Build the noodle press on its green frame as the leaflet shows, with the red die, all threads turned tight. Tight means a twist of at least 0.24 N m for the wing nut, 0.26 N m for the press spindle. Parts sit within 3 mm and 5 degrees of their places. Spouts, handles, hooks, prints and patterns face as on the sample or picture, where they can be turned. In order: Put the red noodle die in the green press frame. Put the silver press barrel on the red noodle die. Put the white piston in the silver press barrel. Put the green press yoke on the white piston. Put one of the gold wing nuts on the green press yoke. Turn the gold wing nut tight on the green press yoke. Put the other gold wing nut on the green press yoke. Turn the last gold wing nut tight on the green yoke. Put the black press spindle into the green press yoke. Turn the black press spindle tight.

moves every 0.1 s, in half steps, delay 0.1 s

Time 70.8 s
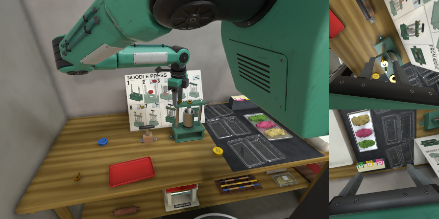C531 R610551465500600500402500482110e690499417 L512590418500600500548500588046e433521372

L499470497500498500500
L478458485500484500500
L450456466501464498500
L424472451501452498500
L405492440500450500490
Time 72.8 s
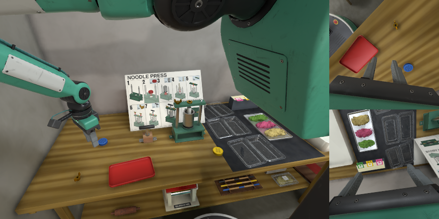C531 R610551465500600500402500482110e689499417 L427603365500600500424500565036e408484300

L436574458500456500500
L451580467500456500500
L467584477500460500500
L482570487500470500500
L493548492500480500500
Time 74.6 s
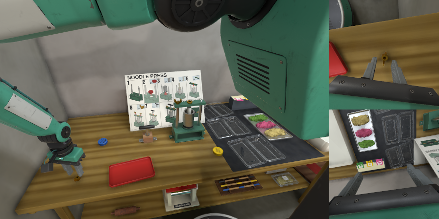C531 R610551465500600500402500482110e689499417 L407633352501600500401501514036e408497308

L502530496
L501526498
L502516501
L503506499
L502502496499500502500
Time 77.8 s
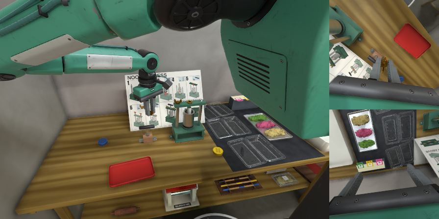C531 R610551465500600500402500482110e690499417 L485586393500600500430500428017e414513338

L613468556501470498500
L610470554500470500500
L610474554501470498500
L608480553501470498500e590530598
L604486551500470500500
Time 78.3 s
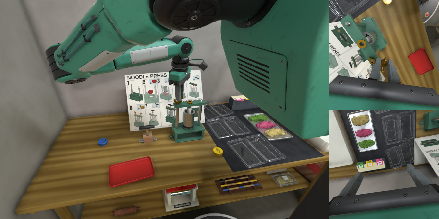C531 R610551465500600500402500482110e690499417 L516579410500600500454500411017e434527369

L597498548500468500500
L586512542501468498500
L557524528503474499500
L527530513503482499500
L506522501
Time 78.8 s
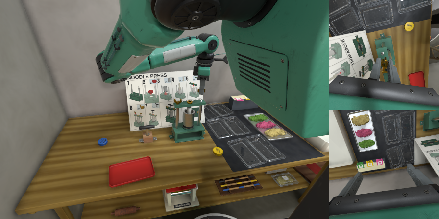C531 R610551465500600500402500482110e690499417 L540580423499600500481500402017e457534386

hold
hold
hold
hold
hold
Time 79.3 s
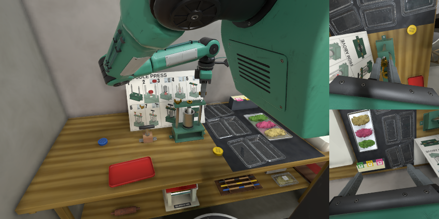C531 R610551465500600500402500482110e690499417 L541583423500600501484501401017e458536385

L496498498
L495498497
hold
hold
hold
L499506497
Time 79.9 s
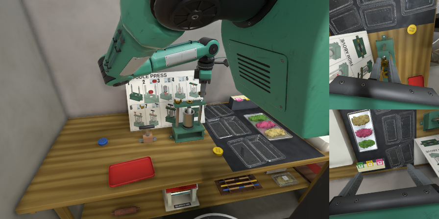C531 R610551465500600500402500482110e690499417 L541583423500600500484500401017e457536385

L498514499
L498516499
L498516499
L499514497
L499510497
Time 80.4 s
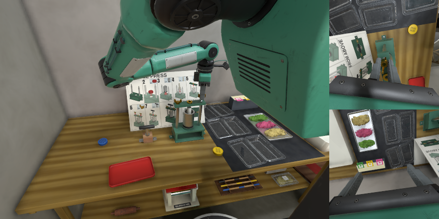C531 R610551465500600500402500482110e690499417 L541587423500600500484500401017e458538384

L499508497
L499506497500506500500e500494504
L499504497500546500500e496478513
L499504497502588501500
L499504497501606503500
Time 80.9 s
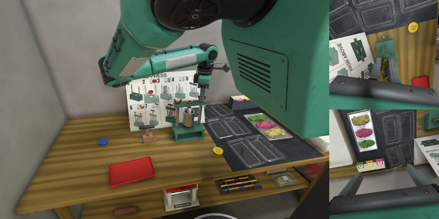C531 R610551465500600500402500482110e690499417 L541589423500600500470500405017e457536385

L499504497501602503500
L499504497502564501500e496476513
hold
hold
hold
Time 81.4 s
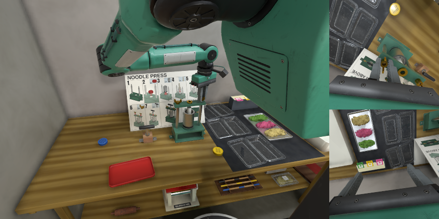C531 R610551465500600500402500482110e690499417 L541589423500600500417500445017e455529389

L499498497
hold
hold
hold
L499498497500500500530
hold
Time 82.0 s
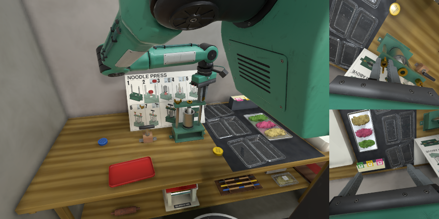C531 R610551465500600500402500482110e690499417 L541589423500600500417500445017e455529389

hold
hold
L501496498
L504488497500502500500
L504482497
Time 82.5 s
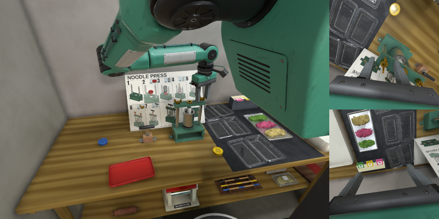C531 R610551465500600500402500482110e690499417 L541588423500600500416500445047e455529389

L502488501500502500500
L502496514500504500500
L501498538500514500500
L510498547502522501500
L537500529502524501500
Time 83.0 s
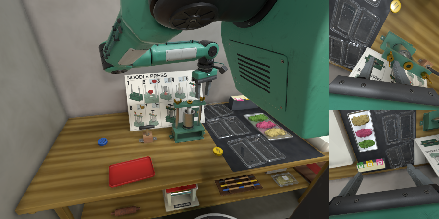C531 R610551465500600500402500482110e690499417 L542586429500600500412500452047e457527391

L553500497500524500500
L550498458500524500500
L526498433502524501500e504502502
L491500433501524498500e475496488
L460498454501524498500
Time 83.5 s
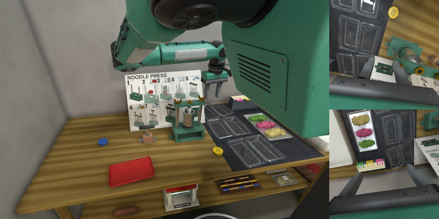C531 R611551465500600500402500482110e690499417 L552587422500600500403500474046e465527396

L446500491500524500500
L455500529499524502500
L483498554499522502500
L515498552500522500500
L543498526500524500500
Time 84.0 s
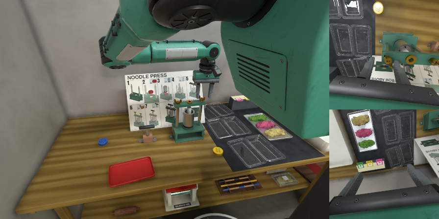C531 R610551465500600500402500482110e690499417 L544587426500600500400500496047e457524393

L551498492502524501500
L537498451502524501500
L510500429501524498500e493500496
L473500433501524498500
L450500457500524500500
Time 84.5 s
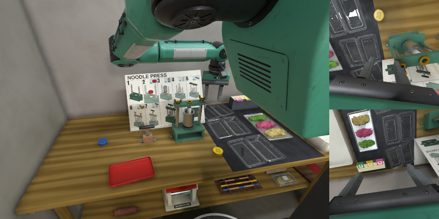C531 R611551465500600500402500482110e690499417 L552587419500600500402500520046e463523397

L445500498500524500500
L462500532499524502500
L494498553499522502500
L526498551500522500500
L548498521500524500500
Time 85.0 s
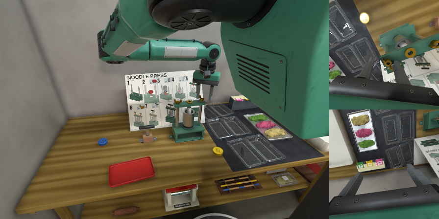C531 R610551465500600500402500482110e690499417 L543587422500600500408500540047e456520394

L548498484502524501500
L526498451502524501500
L494498435500524500500e484496492
L459500442501524498500e452486479
L439500466500524500500
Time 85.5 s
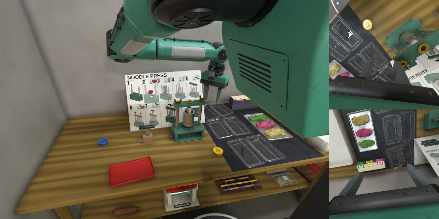C531 R610551465500600500402500482110e690499417 L550587416500600500421500562047e461519398

L442500505500524500500
L466500537500524500500
L502498550499524502500
L535498542500522500500
L556498514502522501500
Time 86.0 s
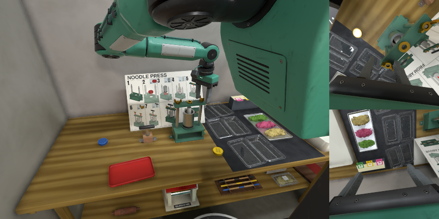C531 R610551465500600500402500482110e690499417 L542587421500600499438500579047e454515395

L548498479502524501500
L518498449502524501500
L483500440500524500500
L447500454500524500500
L432500480500524500500e441476471
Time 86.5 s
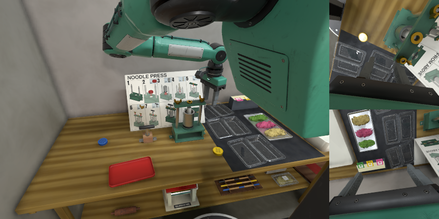C531 R611551465500600500402500482110e690499417 L548587415500600500456500590047e459515398

L441500516500524500500
L468498542500524500500
L509498549500524500500
L543498535500522500500
L559498502502524501500
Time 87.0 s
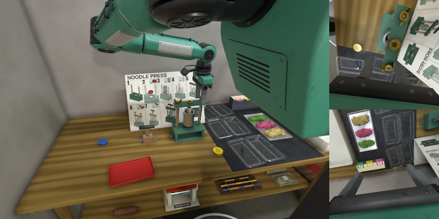C531 R610551465500600500402500482110e690499417 L539588420500600500480500598046e452510395

L545500486502520501500
L504502500500510500500
L470504516
L465508516
L476508508
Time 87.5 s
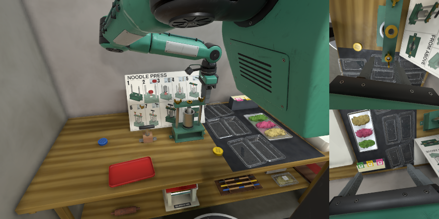C531 R610551465500600500402500482110e690499417 L543589422500600500491500600047e457511399

L490504502
hold
L499498497
L497498496502500501460
L496498498500500500460
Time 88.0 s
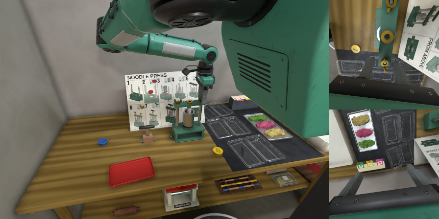C531 R610551465500600500402500482110e690499417 L541590423500600500491500600047e455511397

L498498499500500500460
L499498497500500500479
hold
hold
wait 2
L500498496500544500500e505484509
